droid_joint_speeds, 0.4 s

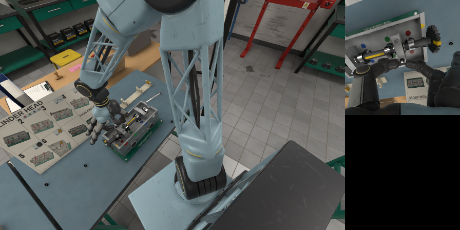R joints 22 15 43 130 -16 41 -57, 503 136 150, 0 0 -100, 1 100 0, 12, tips 0 -19 158, 30 124 157, 0 17 160, -30 125 157. Torso joints 476. Base. Camera -1 158 779, 48 -37 -79, -61 -79 0

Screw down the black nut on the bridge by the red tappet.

[-0.01, -0.01, -0.01, 0.00, 0.01, 0.00, 0.03, 0.99, 0.000, 0.013, 0.000, 0.000, 0.000, 0.000, 0.000, -0.014, 0.000, 0.000, 0.000, 0.000, 0.000, 0.000, 0.000, 0.000]
